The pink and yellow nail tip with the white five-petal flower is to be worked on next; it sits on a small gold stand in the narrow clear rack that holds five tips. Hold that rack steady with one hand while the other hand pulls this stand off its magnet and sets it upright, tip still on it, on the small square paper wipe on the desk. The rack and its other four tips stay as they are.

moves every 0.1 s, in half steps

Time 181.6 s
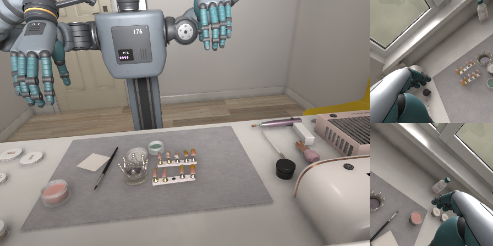C527 R431536367500600500510500400096t515488623i521606624m504606625r487607622l472604602e369513412 L512521403500600500490500600096t515512623i521394624m504394625r487393622l472396602e553484479

R499500503 L499500503
Rm500498500
Ri498500500m500481499r500489501l500498501
Ri496500500m500456485r500458494l502476507
Ri495500500m502446462r502437467l506446496
Rm502461457r503452448l507440467
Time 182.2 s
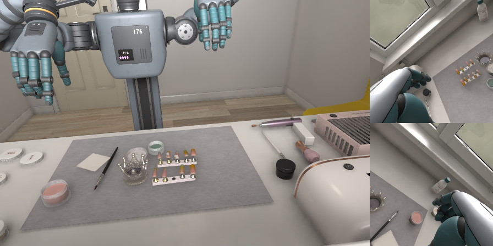C527 R431536367500600500510500400080t515488623i517606624m504559607r488560612l475574609e369513412 L512521403500600500490500600096t515512623i521394624m504394625r487393622l472396602e553484479

Ri498500500m502484471l505464455
Rl501491466
Rm500499494l500501485
Rm500500495r500500498l500501496
Rr500500496l500501498 Lm500502500
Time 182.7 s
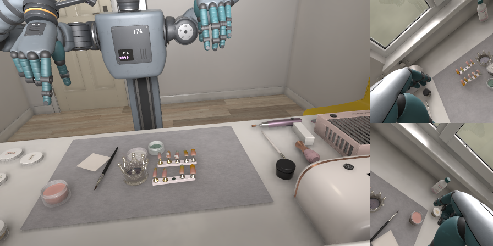C527 R431536367500600500510500400072t515488623i515606624m506543576r490540570l479539561e369513412 L512521403500600500490500599096t515512623i521394624m504394625r487393622l472396602e553484479

Rr500500498 Li498500500m500519499r500511501l500502501
Rr500500498 Li496500500m500544485r500542494l502524507
Li495500500m502554462r502563467l506554496
Lm502539457r503549448l507560468
Rr500500499 Li498500500m502516471l505536455
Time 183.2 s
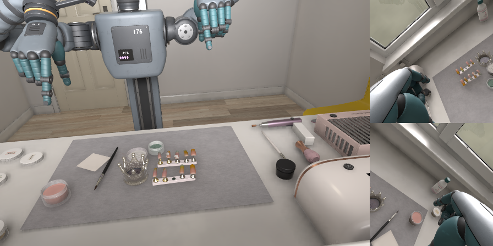C527 R431536367500600500510500400072t515488623i515606624m506543574r490540567l478539560e369513412 L512521403500600500490500599073t515512623i516396624m506453590r489458589l477452596e553484479

Ll501509466
Lm500501494l500499485
Li500501500m500500495r500499495
R503504503t500506502i500495502 L499506498499500503500t500494502i500506502l500500497
R510510502498500501500t500511502i500489502 L500520489499500507500t500489501i500511501
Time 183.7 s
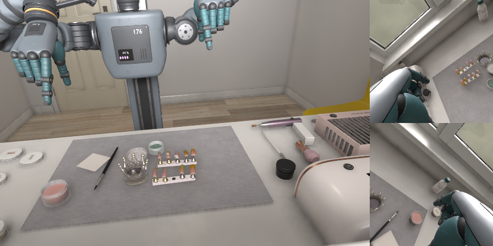C527 R431536367500600500510500400070t515489623i515604624m506543574r490540566l478539560e369513412 L512522403499600500490500600069t515511623i515397624m506457574r490460567l479461560e554484478

R517518504498498501500t500511501i500489501 L503534481500500511500t500489501i500515498
R521526504496498500500t500510499i500488496 L502546475499502513500t500490499i500511495
R526530504496498500500t500508495i500490491 L501550471497502514500t500491495i500510488
R528532505496496500500t500510490i500488484 L501552471498502516500t500489489i501511485
R528532505496496500500t501512483i501489486 L503552472498502516500t500489484i501511489
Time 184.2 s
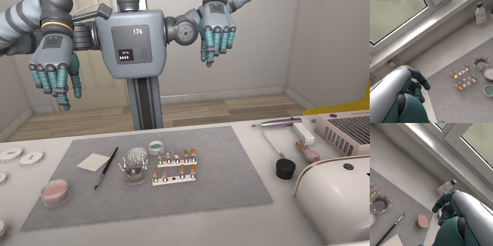C527 R438544367500600497512497401040t515508620i515582616m506543574r490540566l478539560e372516410 L512534396486599500491499600038t516492619i516420613m506457574r490460566l478461559e558491474

R527532506496498502500t500510487i501490492 L503552472498500516500t501490487i501510495
R528532505496498502500t500510492i500497498 L503550471496500517500t501489493i501509499
R528534503496498500500t500503498i501496500 L503550471496500517500t501490497
R527534506496496500500t501504499 L501552471498502516500t500493499i500501499
R527532506496496500500t500500499i500498499l501500499 L501552471498502516500t500500499i500502498m500500499r500500499l501499500
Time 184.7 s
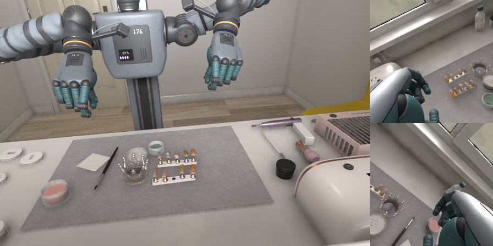C527 R446553368499600493515493401023t516520607i517572608m506543574r490540566l478539560e377520407 L512548387471596499493499600016t517475606i517432608m506457574r490460566l478461559e561498470

R528532503496498500500t500504499i500495498m500500498r500501498l501500498 L501552471498500516500t500504500i500503500m500500501r499500500
R526532504496498500500t500501500i500499500m500500501r500501500l500499500 L503550471498500516500t500499500m500500501r500500501
R527534506496498502500t500501500i500497500m500500499r500500499l500499500 L501550471498502516500i500501501
R527532506496498502500i499502501m500500501r500500501l500500501 L501550471496502517500t501496500
R526532504496498500500 L500550474497500519500t500499500i500502499r500500499
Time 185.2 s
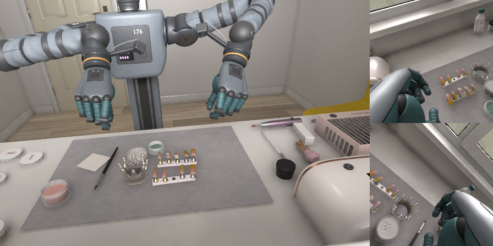C527 R454562369498599489517490402019t516522606i517569607m506543573r490540565l479539559e383525404 L512563378456590498494499600014t517474606i517434608m506457575r490460567l479461559e561503462

R528532503496498500500 L497546477498500520500t501496499i501505498m500500498r500500498l500500499
R526530504496498500500i500501500 L496546480498500516500t500499500i500501500m500499500r500500499l500501500
R524528505496496500500 L494550481497500508500t500496499i500503499m500500499r500500499l500500499
R521524504 L487550486t500500501i499497501m500500501r500500501l500500501e486508458
R517524504498498501500 L483550492500500500500e485502459
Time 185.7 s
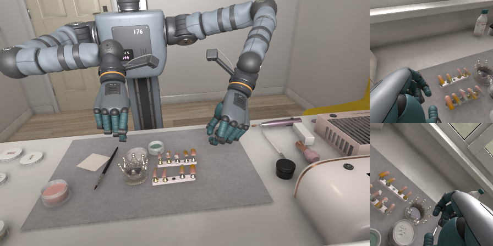C527 R461570369498599486519486403020t516522606i517571608m506543574r490541566l479539560e389529403 L511576372446584497495500600009t517471606i518436607m506457573r490460565l479461559e560509454

R515520504 L483544496
R512516503497498499500 L483538501
R511514504 L486530502
R508510503498500501500 L486522502
R505506502498500501500 L490514502
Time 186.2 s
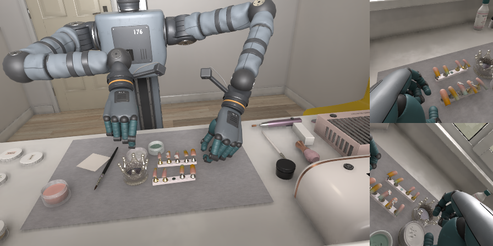C527 R465575369498599484521485403020t516522606i517571608m506543574r490541566l479539560e393532402 L507587371446584497495500600011t517472607i517434608m506457574r490460566l479461560e557509447

L494506502
hold
hold
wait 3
R496498502 L495496504
R494498502
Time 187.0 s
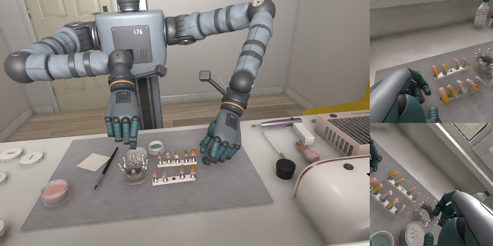C527 R465575369498599484521484403020t516522606i517571608m506543574r490541566l479539560e393532402 L507587371445584497494500600011t517472607i517434608m506457574r490460566l479461560e556509446

hold
hold
L496500502
L491506499
L484514498
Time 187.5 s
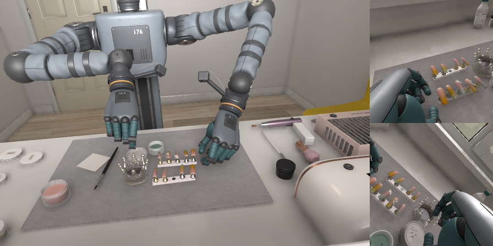C527 R465575370498599484521484403020t516522606i517571608m506543574r490541566l479539560e393532402 L506588371446584497495500600011t517472607i517434608m506457574r490460566l479461560e556509445

L478516499
L475510498
L473504498
L477500501
L486500502
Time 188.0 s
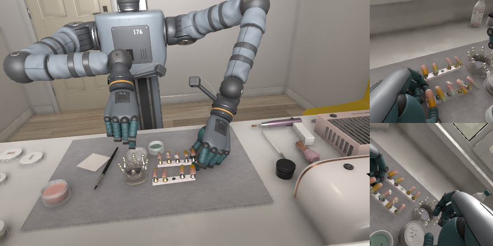C527 R465575369498599484521484403020t516522606i517571608m506543574r490541566l479539560e393532402 L500591370446584497495500600011t517472607i517434608m506457574r490460566l479461560e549504437

hold
hold
hold
R519504503 Lt500497500i500503500
R540510502 Lt500495500i501505500
R549514503 Li501505500
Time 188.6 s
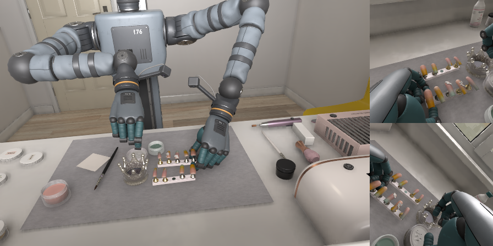C527 R469576370498599484521484403020t516522606i517571608m506543574r490541566l479539560e397532402 L500591370446584497494500600008t517469607i518436608m506457574r490460566l479461560e548504436

R550514500 Li501505500
R550514500 Li500505500
R546512502 Lt500499500i500505500
R538510503 Lt500500499i500503499
R529508503 L497498503t501495497i501506497m500500498r500500498l500500498
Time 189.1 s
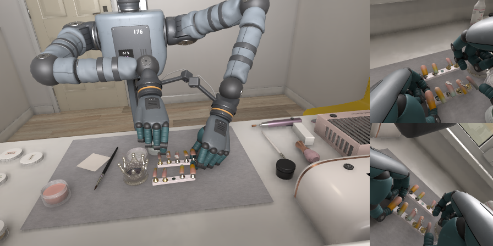C527 R483580369498599484521485403020t516522606i517571608m506543574r490541566l479539560e410534401 L500591370446584497494500600003t517468607i518442609m506457574r490460566l479461560e548504436

R514504503 Lt501491496i502509495m500500497r500500497l501500497
Lt501491496m500500497r500500497
Li502509495m500500497r500500497l501499497
R498498501 Lm500500497r500500497
Lt501491496m500500497r500500497l500500498
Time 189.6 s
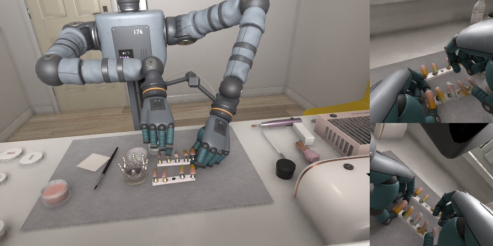C527 R485581369498599484521484403020t516522606i517571608m506543574r490541566l479539560e412534402 L500591370446584497494500600002t518467606i519442608m506457569r490460562l479460555e548504436

R499500503 Lm500500497r500500497l500500498
R497508503503500503500
R495520504508502508500 Lm500500497r500499497l500499498
R497524503508504508500
R497524503507502506500
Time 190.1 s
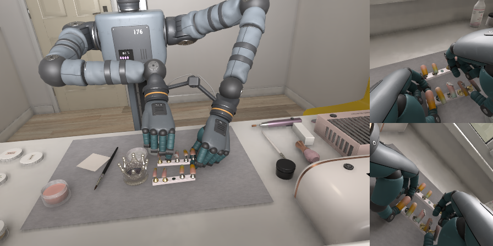C527 R485584370494599488520489403020t516522606i517571608m506543574r490541566l479539560e415535402 L500591370446584497494500600002t518467607i519442608m506457565r491459557l479459552e548504436

R497522503506500504500 Lm500499498r499499499l500499499
R498518501506500504500
R498510501
Lm500499499r500498499l500500499
hold
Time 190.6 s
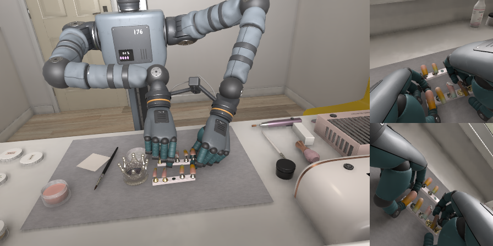C527 R484588370491599492520494402020t516522606i517571608m506543574r490541566l479539560e416536402 L500591370446584497494500600003t518467607i519442608m506455563r490458556l478458551e548504436

hold
Rt501505500i501494500
Rt501511500i501490500
Rt500502500i500498499m500500499r500500499l500500499
Rt500498500i500499500m500501500r500499500l501500500
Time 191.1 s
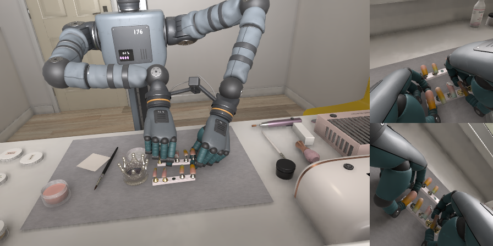C527 R484588370491599492520494402010t517529606i518564608m506543574r490541566l479539560e416536402 L500591370446584497495500600003t518467607i519442608m506455562r490457556l478458551e548504436

Rt500499500i500497500m500500501l501500500
Rt501502500m500500501r500500501l500500501
Rt500504500
Rt500504500
Rt500504500i500499500
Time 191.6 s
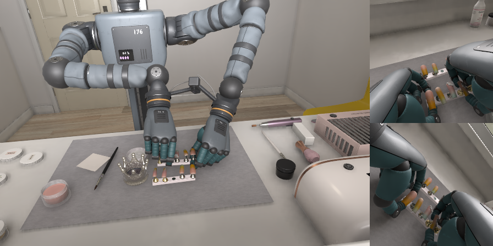C527 R484588370491599492520494402007t517530606i518562608m506543574r490540567l479539560e416536402 L500591370446584497494500600003t518467607i519442608m506455562r490457556l478458551e548504436

Rt500500499i500498499m500500499r500500499l500500499
Rt501501499i501496499m500500497r500500497l500500497
Rt500499500i500499500m500501500r499500500l500500499
Rt500502500i500498500m500501500r500500499
Rt500501501i500502501m500500502r500500501l500500501
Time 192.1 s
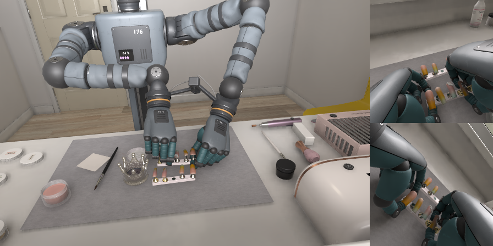C527 R484588370491599492520494402005t518532606i518560607m506544573r490540565l478539559e416536402 L500591370446584497494500600003t518467607i519442608m506455562r490457556l478458551e548504436

Rr500500501
Ri500501500
hold
hold
hold
